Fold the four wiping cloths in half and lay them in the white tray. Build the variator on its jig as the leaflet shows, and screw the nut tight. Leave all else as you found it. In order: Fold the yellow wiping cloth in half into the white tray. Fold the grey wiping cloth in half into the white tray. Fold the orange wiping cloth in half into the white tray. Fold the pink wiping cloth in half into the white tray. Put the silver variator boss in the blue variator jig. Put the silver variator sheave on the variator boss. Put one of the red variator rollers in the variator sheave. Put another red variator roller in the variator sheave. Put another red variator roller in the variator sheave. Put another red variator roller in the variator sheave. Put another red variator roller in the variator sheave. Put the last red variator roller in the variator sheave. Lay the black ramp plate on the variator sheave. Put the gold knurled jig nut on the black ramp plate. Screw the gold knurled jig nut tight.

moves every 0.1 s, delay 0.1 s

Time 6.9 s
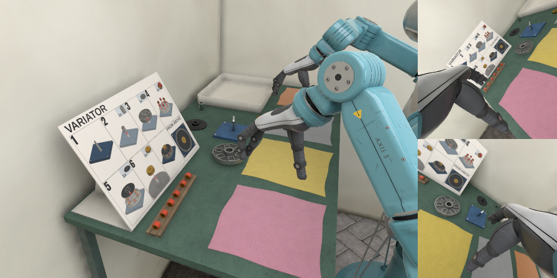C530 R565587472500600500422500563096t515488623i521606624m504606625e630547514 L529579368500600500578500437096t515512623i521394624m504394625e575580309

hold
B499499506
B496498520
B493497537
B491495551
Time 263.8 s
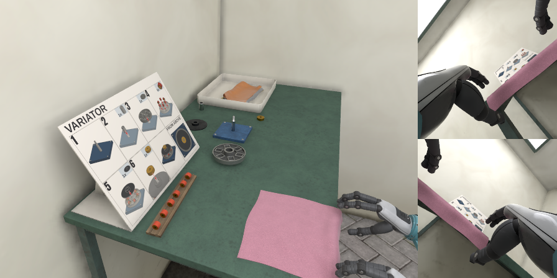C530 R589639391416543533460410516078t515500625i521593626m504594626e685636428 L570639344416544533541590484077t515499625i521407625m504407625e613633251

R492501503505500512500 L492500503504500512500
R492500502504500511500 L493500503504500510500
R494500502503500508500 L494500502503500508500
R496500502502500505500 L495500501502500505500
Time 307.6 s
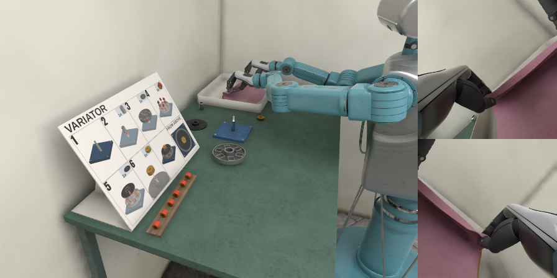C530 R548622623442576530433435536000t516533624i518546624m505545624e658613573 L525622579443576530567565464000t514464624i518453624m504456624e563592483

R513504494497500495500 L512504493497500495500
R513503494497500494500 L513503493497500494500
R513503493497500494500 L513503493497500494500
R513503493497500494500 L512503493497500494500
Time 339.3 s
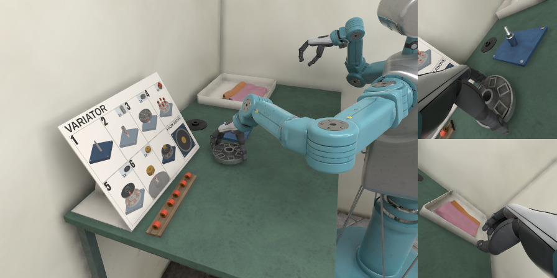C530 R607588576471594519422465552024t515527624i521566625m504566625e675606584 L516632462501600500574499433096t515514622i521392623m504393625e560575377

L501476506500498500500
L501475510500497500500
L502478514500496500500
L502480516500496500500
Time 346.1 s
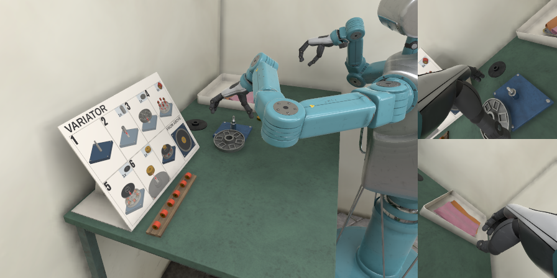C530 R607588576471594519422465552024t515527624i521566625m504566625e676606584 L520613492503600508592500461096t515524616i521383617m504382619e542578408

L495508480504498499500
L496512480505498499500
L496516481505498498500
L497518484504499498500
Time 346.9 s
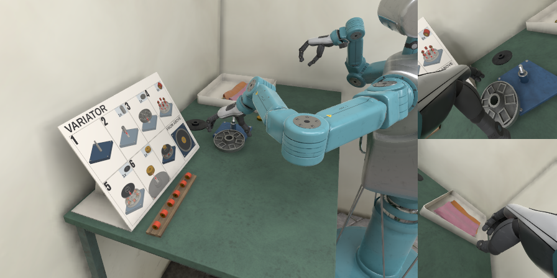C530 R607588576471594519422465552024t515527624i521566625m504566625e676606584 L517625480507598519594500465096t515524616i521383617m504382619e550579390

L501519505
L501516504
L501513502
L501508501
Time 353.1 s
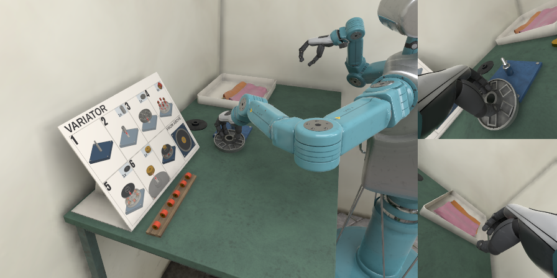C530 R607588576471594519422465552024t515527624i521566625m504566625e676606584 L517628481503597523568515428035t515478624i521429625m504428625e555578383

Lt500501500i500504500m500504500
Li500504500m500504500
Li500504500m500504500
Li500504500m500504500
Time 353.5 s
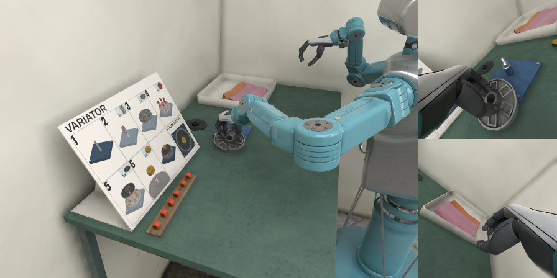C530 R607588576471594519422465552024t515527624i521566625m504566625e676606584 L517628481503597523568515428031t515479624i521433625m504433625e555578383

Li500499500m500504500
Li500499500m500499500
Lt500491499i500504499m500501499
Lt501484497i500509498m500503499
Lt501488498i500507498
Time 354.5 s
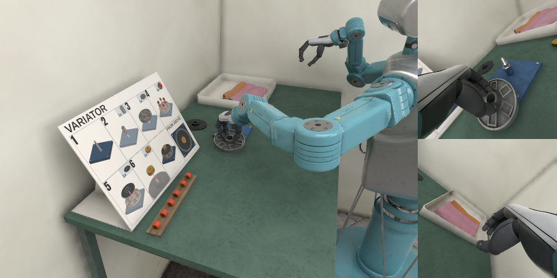C530 R607588576471594519422465552024t515527624i521566625m504566625e676606584 L517628481503597523568515428026t515477624i521436625m504435625e555578383

Lt501484496i500510497
hold
Lt501483496
Lt500487498i499508498m500504499
Lt500496499i500503499m500502499
Lt500501500i500499500m500499500
Lt500501500i500499500
Lt500502500i500498500m500498500
Lt500502500i500498500m500497500
Lt500506500i500492500m500493500
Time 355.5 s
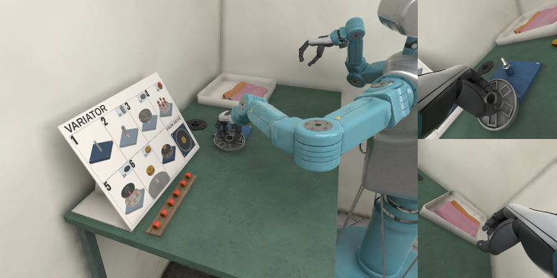C530 R607588576471594519422465552024t515527624i521566625m504566625e676606584 L517628481503597523568515428030t515479624i521434626m504434625e555578383

Lt500512500i500487500m500488500
Lt500519499i500483500m500484500
Lt500524498i500482499m500483500
Lt500520499i500482500m500481500
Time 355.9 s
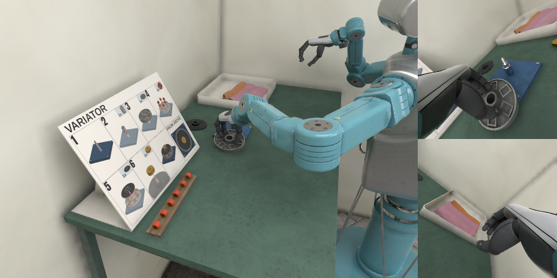C530 R607588576471594519422465552024t515527624i521566625m504566625e676606584 L517629481503597523568515428052t515489624i521422626m504422625e555578383

Lt500514500i500482500m500481500
Lt500508500i500489501m500484500
Li500492499
hold
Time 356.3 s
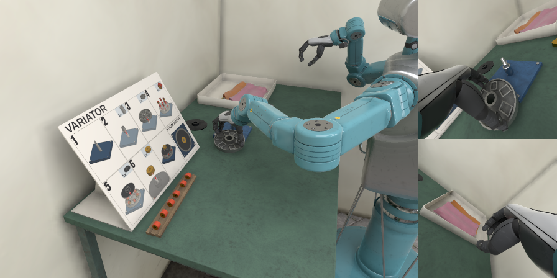C530 R607588576471594519422465552024t515527624i521566625m504566625e676606584 L517628481503597523568515428096t515511623i521399626m504399626e555578383

Lt500499500
hold
L500497500499498499500
L499495499499496498500
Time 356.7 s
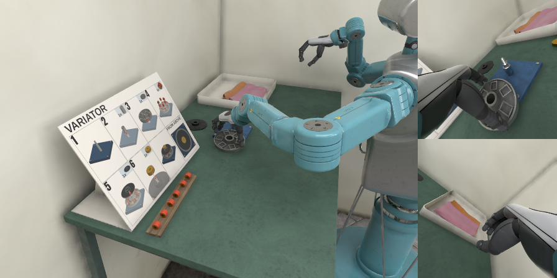C530 R607588576471594519422465552024t515527624i521566625m504566625e676606584 L517629481503597523568515428096t516511623i521396625m504395625e555578383

L499493499498493497500
L500493499498490495500
L501496500498488494500
L501499500497487494500
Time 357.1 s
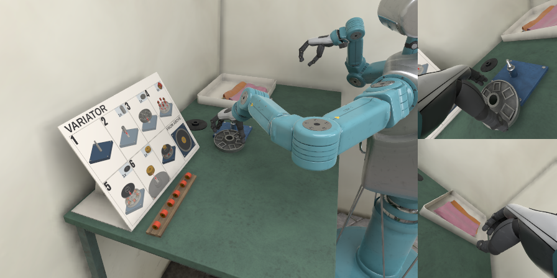C530 R607588576471594519422465552024t515527624i521566625m504566625e676606584 L517626480506598521577509436096t516511623i521396625m504395625e554578384

L502501499496486494500
L504503499496486494500
L505504499497487495500
L506504499498489495500
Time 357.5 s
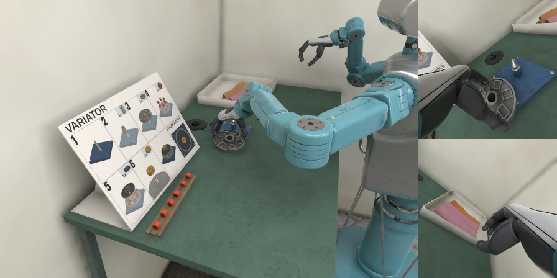C530 R607588576471594519422465552024t515527624i521566625m504566625e676606584 L519627480511598517588498453096t516511623i521396625m504395625e552579387

L505504499498492496500
L503504500498495498500
L501503500499497499500
hold
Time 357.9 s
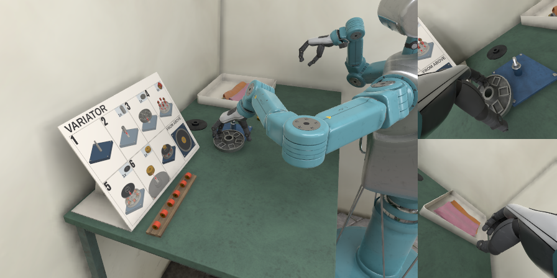C530 R607588576471594519422465552024t515527624i521566625m504566625e676606584 L520628479513598516593493463096t516511623i521396625m504395625e551580390

hold
Lt501496501i501492497m500491499
Li501494497m500486496
Li501494498m500486496
Li501493496m500486495
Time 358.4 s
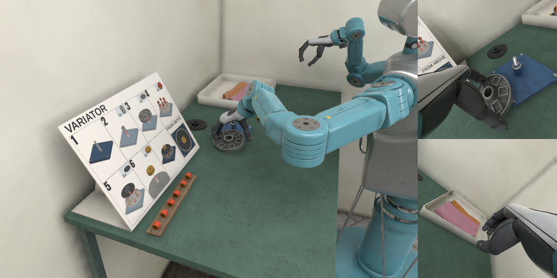C530 R607588576471594519422465552024t515527624i521566625m504566625e676606584 L520628479514598516593493464096t516508624i522391623m504388624e550580390

Li501489495m500488495
Li501490495m500491497
Li501489493m501494498
hold
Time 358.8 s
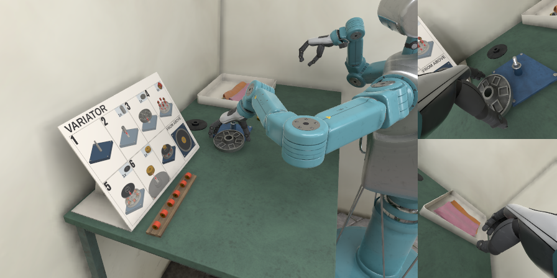C530 R607588576471594519422465552024t515527624i521566625m504566625e676606584 L520628479514598516593493464096t516507624i523380618m504372618e550580390

Li501495496m500497499
Li501495496m500497499
Lt499501500m500497499
Lm500497499
Li500495497
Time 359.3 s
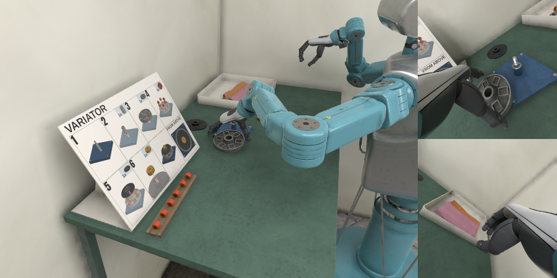C530 R607588576471594519422465552024t515527624i521566625m504566625e676606584 L520628479514598516593493464096t516508624i524376615m504367617e550580390

L499502501500500499500i500495496m500499500
L498504501499500498500i500495496
L498505501t500499500i500498499
L499505501
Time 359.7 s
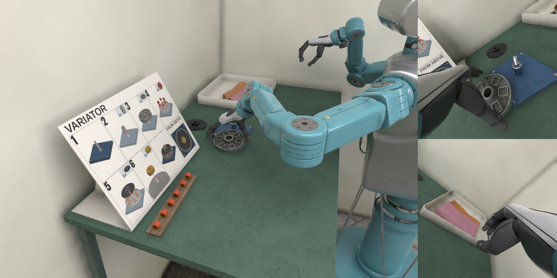C530 R607588576471594519422465552024t515527624i521566625m504566625e676606584 L520629480515598515593491464096t516508624i524371611m504365617e550581391

L500506500
L500506500t500501500
L500505500t500501500i500498499
L500505501
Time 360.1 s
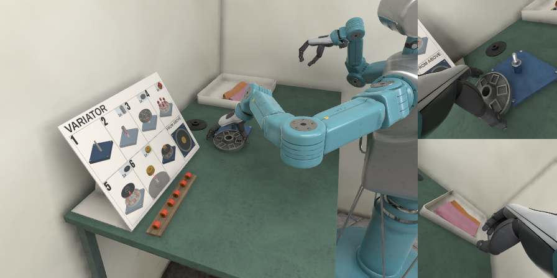C530 R607588576471594519422465552024t515527624i521566625m504566625e676606584 L520632480515598515593491464096t516508624i524372612m504365617e550581391

L501506502t500499500i500499499
L501506502
L501506501
L501505501t500501500
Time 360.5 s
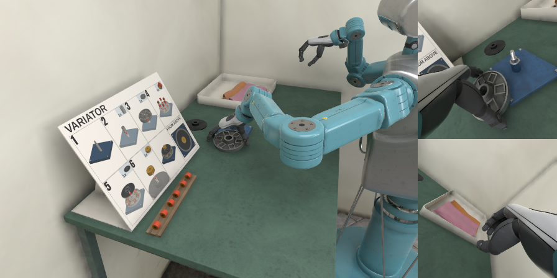C530 R607588576471594519422465552024t515527624i521566625m504566625e676606584 L520634480515598515593491464096t516507624i524371611m504365617e550582391

L501503501t500501500
Lt497504499
Lt494505498
Lt498502499
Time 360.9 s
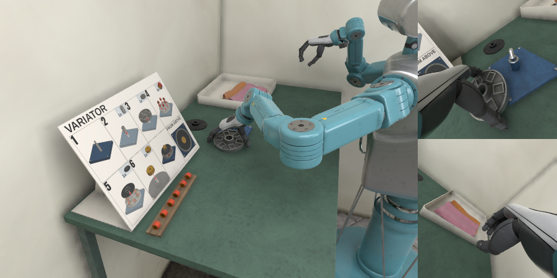C530 R607588576471594519422465552024t515527624i521566625m504566625e676606584 L520635481515598515593491464096t514510624i524371611m504365617e550582392

Lt502496501m500501500
L500500500501500501500t504495501
L501499499501500503500t503496501
L501499499501500503500t502499500
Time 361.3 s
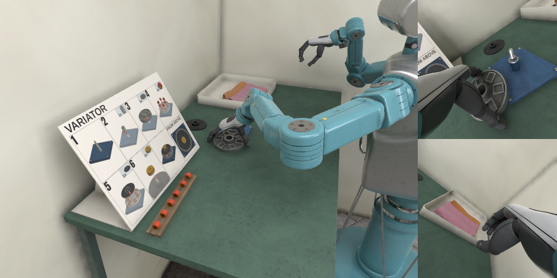C530 R607588576471594519422465552024t515527624i521566625m504566625e676606584 L520635481514598516593493464096t515508624i524371611m504366617e550582391

Lt501502500m500499500
Lt501502500
Lt500501500
Lt500499500i500504503m500505503
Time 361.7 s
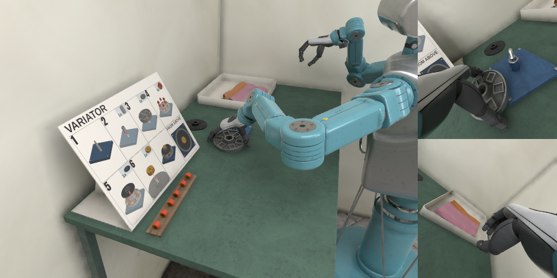C530 R607588576471594519422465552024t515527624i521566625m504566625e676606584 L520635481512598517593495464096t516509624i524371611m504365617e550582391

Lt500497500i498505504m500513507
Lt502485503i498512507m500513507
Lt501487503i498512507m500514506
Lt502488503m499514505
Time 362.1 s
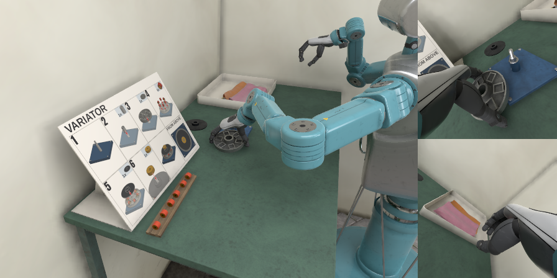C530 R607588576471594519422465552024t515527624i521566625m504566625e676606584 L520635481512598517593495464096t517504625i523376615m504376623e550582391

Lt500490502m499514505
Lm499514504
Lm498514504
Lm498514504
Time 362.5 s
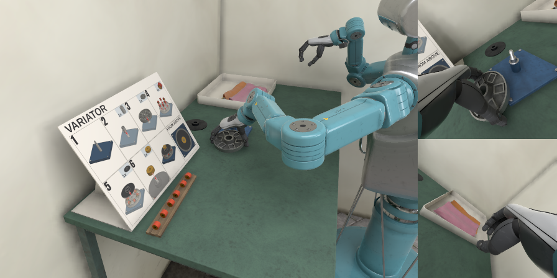C530 R607588576471594519422465552024t515527624i521566625m504566625e676606584 L520634481511598517593496464096t517504625i522378616m504381624e550582391

Lm499514504
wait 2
L502501498
L502500498
L502499498499499498500
L502497498
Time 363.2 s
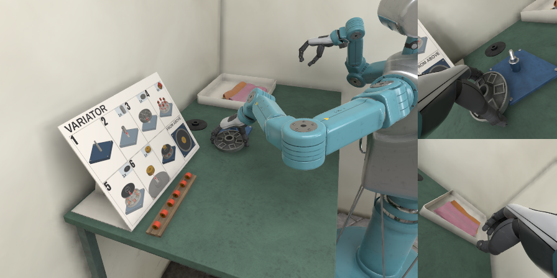C530 R607588576471594519422465552024t515527624i521566625m504566625e676606584 L520634480511598517593496464096t517504625i522379617m503382625e550582390

L501496498
L500496498
hold
hold
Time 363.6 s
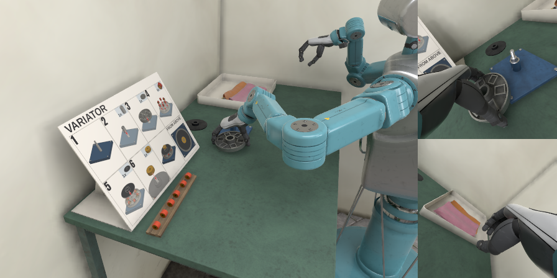C530 R607588576471594519422465552024t515527624i521566625m504566625e675606584 L521633479512598517593494464096t517505625i522381618m502384626e551582390

hold
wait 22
L501498500499499500500
L501497500499499501500
L500496501499498502500
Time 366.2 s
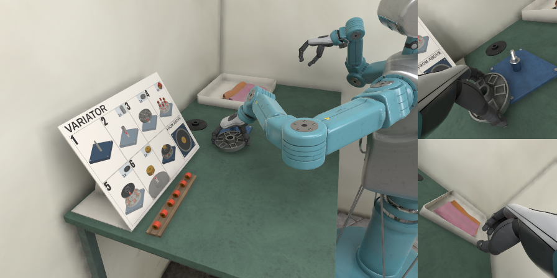C530 R607588576471594519422465552024t515527624i521566625m504566625e676606584 L521633479512598516593494465096t517505625i522381618m502384626e550582390

L500496500499497502500
L500496500498497502500
L500495501498496503500
L500494501498496503500
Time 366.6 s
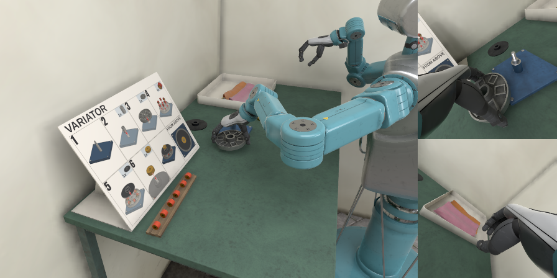C530 R607588576471594519422465552024t515527624i521566625m504566625e676606584 L521632479509598515595496468096t517505625i522381618m502384626e550582391

L500494501498496503500
L500493501498497502500
L500493501498497502500
L500493501498496503500
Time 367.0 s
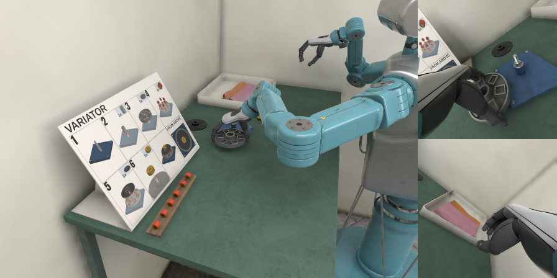C530 R607588576471594519422465552024t515527624i521566625m504566625e676606584 L520630480505599512597499474096t517505625i522381618m502384626e548582394

L500493501498496503500
L500494500498497502500
L499495500499497502500
L499495501499498502500
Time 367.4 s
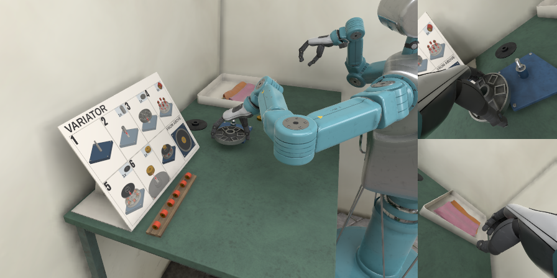C530 R607588576471594519422465552024t515527624i521566625m504566625e676606584 L520627480501600510598502479096t518505625i522381618m502384626e547583396

hold
hold
hold
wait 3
L500496500
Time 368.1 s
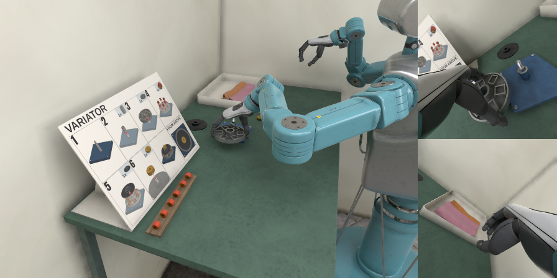C530 R607588576471594519422465552024t515527624i521566625m504566625e676606584 L520626480499600509598503481096t518505625i522381618m502384626e547583397

L500493500500499501500
L500490501
L501488502
L501487503
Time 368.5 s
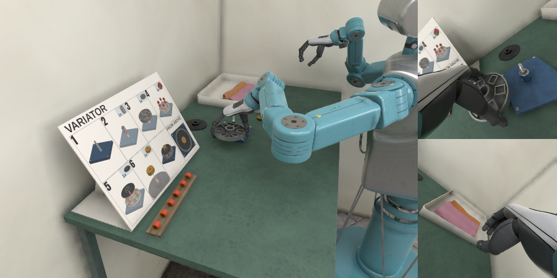C530 R607588576471594519422465552024t515527624i521566625m504566625e676606584 L520623480498600509598504482096t518505625i522381618m502384626e546583398

L501486504e497494504
L500486505
L500487506
L502489509
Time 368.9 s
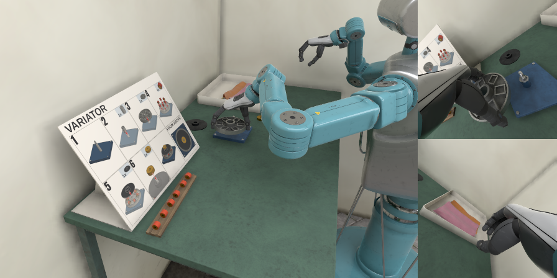C530 R607588576471594519422465552024t515527624i521566625m504566625e675606584 L520618482498600509598504482096t518505625i522381618m502384626e545581400

L503490512
L503492514
L503494514
L503496514
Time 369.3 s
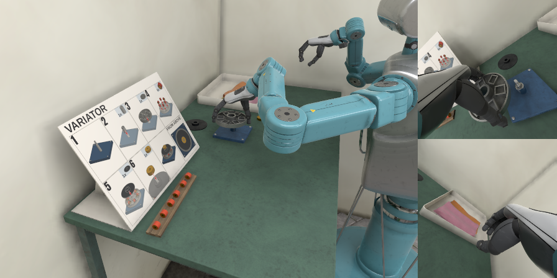C530 R607588576471594519422465552024t515527624i521566625m504566625e675606585 L521615487498600509598504482096t518505625i522381618m502384626e543581405

L503497514
L503498515
L503499515
L503499515
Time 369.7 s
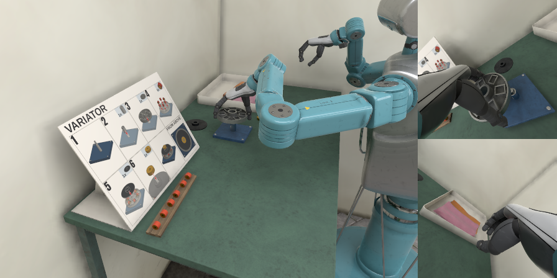C530 R607588576471594519422465552024t515527624i521566625m504566625e675606584 L523614494498600509598504482096t518505625i522381618m502384626e541581412

L504499515
L504499515
L503499514
L503501513
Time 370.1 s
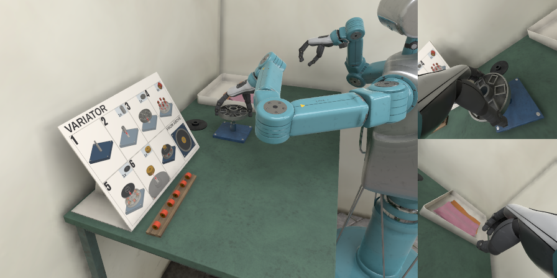C530 R607588576471594519422465552024t515527624i521566625m504566625e675606585 L524614500498600509598504482096t518505625i522381618m502384626e540582419

L503505511
L502509507
L501511502e500502499
L500511500e501502498
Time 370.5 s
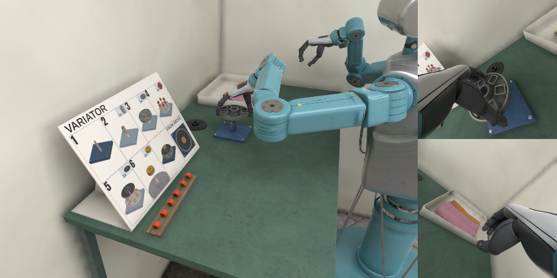C530 R607588576471594519422465552024t515527624i521566625m504566625e675606585 L525617504498600509598504482096t518505625i522381618m502384626e539584424

L500510500e501503498
L500508500
L500506500
hold
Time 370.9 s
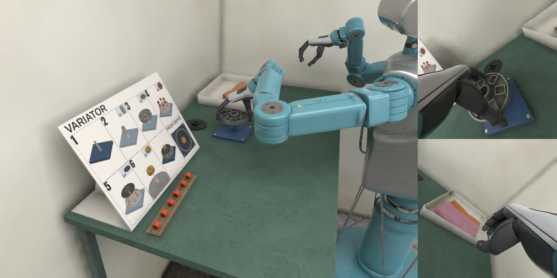C530 R607588576471594519422465552024t515527624i521566625m504566625e676606584 L525621504498600509598504482096t518505625i522381618m502384626e540585423

hold
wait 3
L500500500
L500501500
L500503500
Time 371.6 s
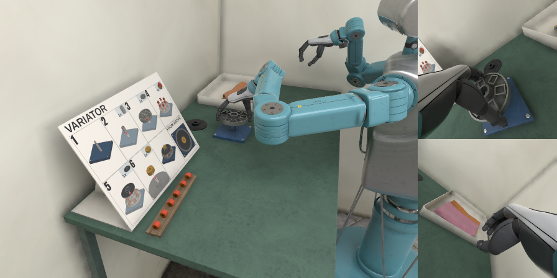C530 R607588576471594519422465552024t515527624i521566625m504566625e676606584 L525622504498600509598504482096t518505625i522381618m502384626e540585423

L500503501
L500503500
L500503500
L500503500
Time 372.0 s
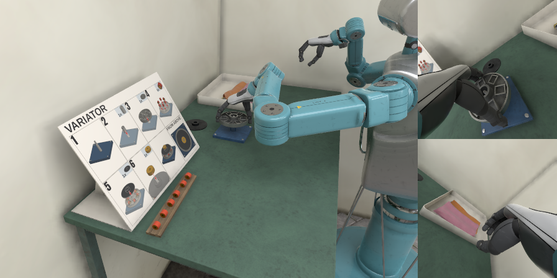C530 R607588576471594519422465552024t515527624i521566625m504566625e676606584 L525624504498600509598504482096t518505625i522381618m502384626e540586423

L500503500
L500502500
L500502500
L500503500
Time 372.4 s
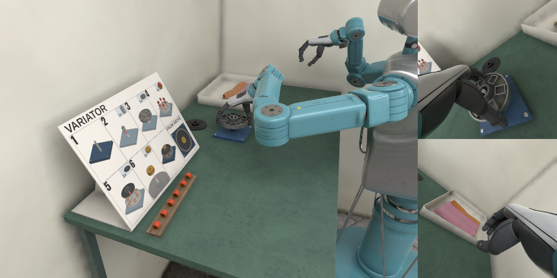C530 R607588576471594519422465552024t515527624i521566625m504566625e676606584 L525625504498600509598504482096t518505625i522381618m502384626e540587423

L501503500
L501502500
L500502500
L500503500
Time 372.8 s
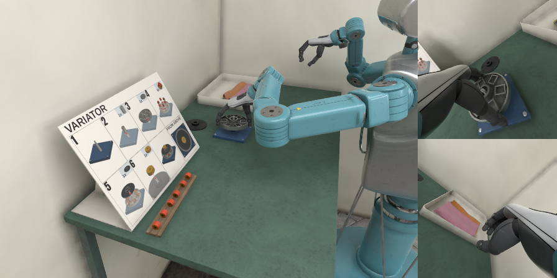C530 R607588576471594519422465552024t515527624i521566625m504566625e676606584 L525627504498600509598504482096t518505625i522381618m502384626e540588423

L500503500
L500503500
L500503500
L500503500
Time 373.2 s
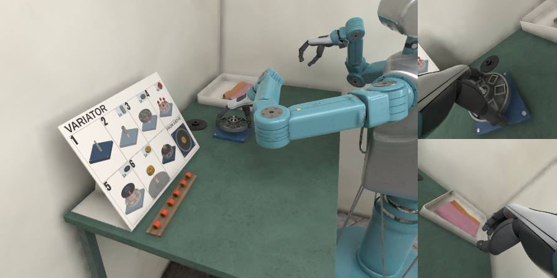C530 R607588576471594519422465552024t515527624i521566625m504566625e676606584 L525629504498600509598504482096t518505625i522381618m502384626e540588423

L500503500
L500503500
L500503500
L501503500
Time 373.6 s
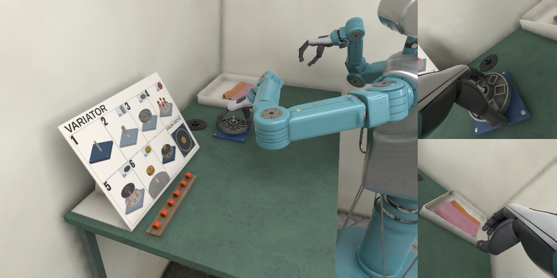C530 R607588576471594519422465552024t515527624i521566625m504566625e676606584 L525630504498600509598504482096t518505625i522381618m502384626e541589422

L501503499
L500503499
L500503500
L500502500
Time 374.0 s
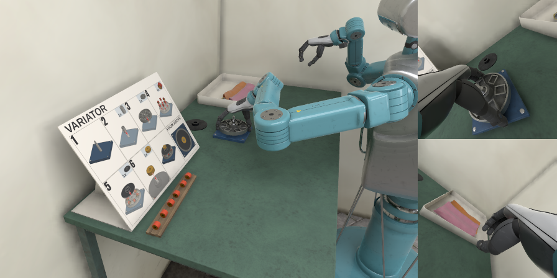C530 R607588576471594519422465552024t515527624i521566625m504566625e676606584 L525632504498600509598504482096t518505625i522381618m502384626e541590422

L500499500
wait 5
Lt498500500i500497498m500499500
Lt497512496i502495496m500486494
Lt496519492
